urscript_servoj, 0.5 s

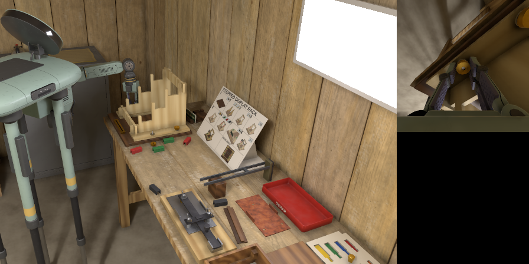R joints -44 96 82 92 77 94 -61, 756 -50 58, -5 -13 -99, 21 -97 11, 28. Torso joints 609. Base. Camera -982 -1281 1051, 80 37 -48, 44 -90 4
servoj([-0.7756, 1.6767, 1.4339, 1.6074, 1.3369, 1.6390, -1.0669])
rq_move(195)
set_torso([0.609])
set_base([0.000, 0.000, 0.0000])

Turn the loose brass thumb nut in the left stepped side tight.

servoj([-0.7704, 1.6156, 1.3730, 1.6112, 1.3934, 1.6896, -0.0647])
rq_move(206)
